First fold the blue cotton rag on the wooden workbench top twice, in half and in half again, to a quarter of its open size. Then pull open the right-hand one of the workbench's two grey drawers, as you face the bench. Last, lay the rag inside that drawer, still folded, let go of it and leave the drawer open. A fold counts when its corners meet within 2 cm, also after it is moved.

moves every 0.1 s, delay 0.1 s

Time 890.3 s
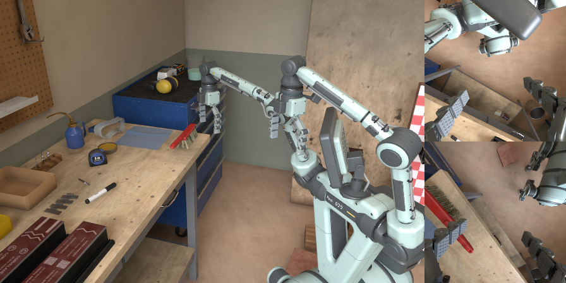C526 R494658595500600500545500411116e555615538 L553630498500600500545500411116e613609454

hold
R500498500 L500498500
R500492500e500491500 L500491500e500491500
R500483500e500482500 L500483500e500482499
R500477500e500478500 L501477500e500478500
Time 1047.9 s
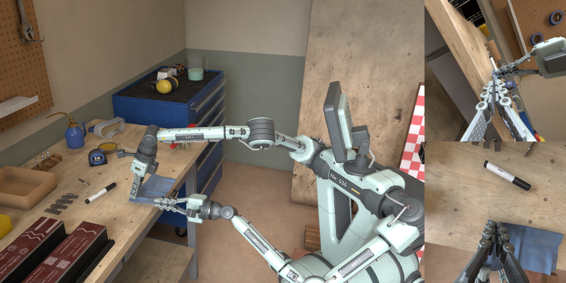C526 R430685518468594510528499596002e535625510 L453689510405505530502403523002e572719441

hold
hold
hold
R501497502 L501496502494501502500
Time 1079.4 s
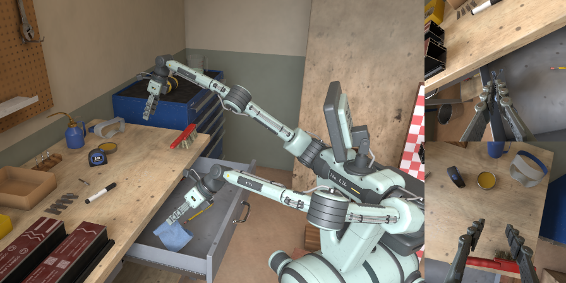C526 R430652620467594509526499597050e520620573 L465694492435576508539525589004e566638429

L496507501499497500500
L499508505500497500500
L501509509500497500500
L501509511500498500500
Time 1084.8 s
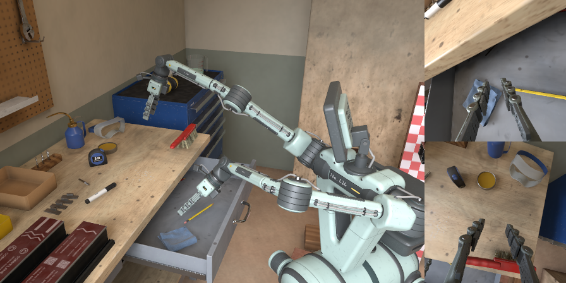C526 R430652620467594509526499597050e520620573 L471715534433575497531531590026e555651464

L499501493500502498474
L499503486501503494500
L499504480502504492500
L499505478502504491500
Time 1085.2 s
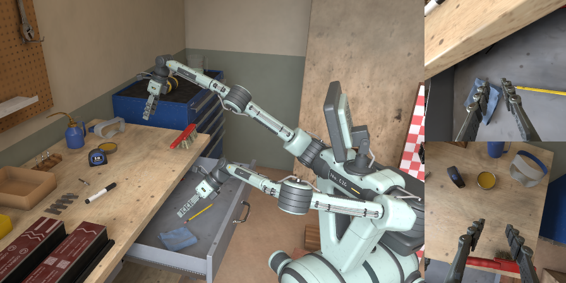C526 R430652620467594509526499597050e520620573 L471715531437577499534530589026e554652461

L500507479501504492500
L500509484501503494500
L500512491501501496500
L500514495
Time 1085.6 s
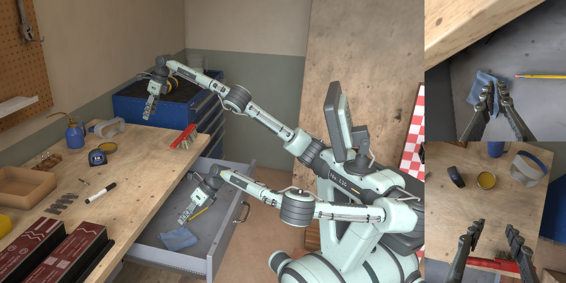C526 R430652620467594509526500597050e520620573 L471718523446584504543523588000e555655452

L501514498
L501512499
L500507500
hold
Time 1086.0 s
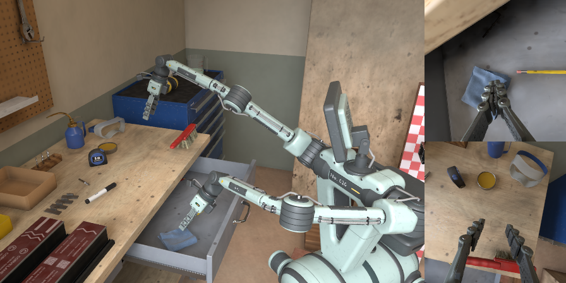C526 R430652620467594509526499597050e520620573 L471724521447585505543522588000e554658452

hold
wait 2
L500501500
L500502500e500498501
L500503500e501497500
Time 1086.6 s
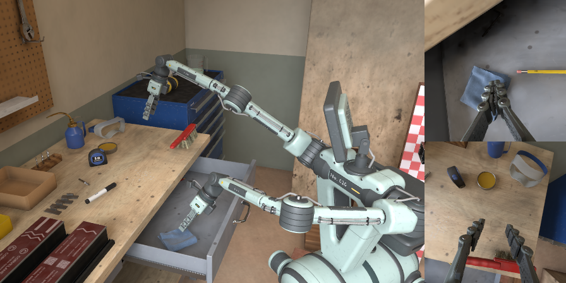C526 R430652620467594509526499597050e520620573 L471725521447585505543522588000e554658452

L500502499
L500502500
L500502500
hold
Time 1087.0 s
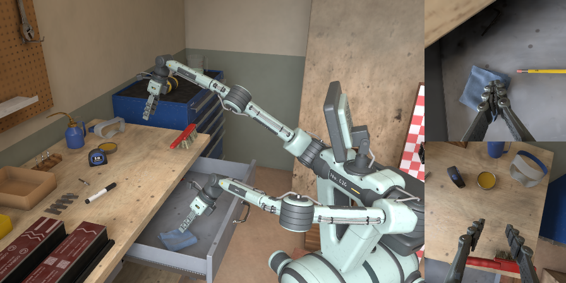C526 R430652620467594509526499597050e520620573 L471726521447585504543522588000e554658452

L500502500
L500502500
L500502500
hold
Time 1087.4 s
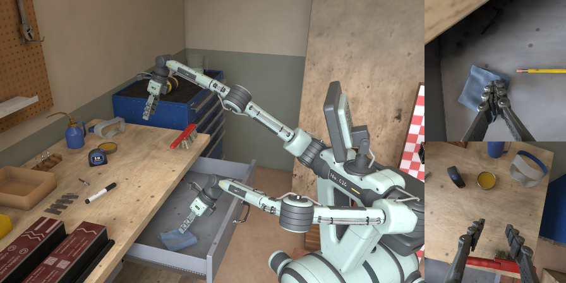C526 R430652620467594509526499597050e520620573 L471727521447585504543522588000e554658452

L500502500
hold
L500502500
hold
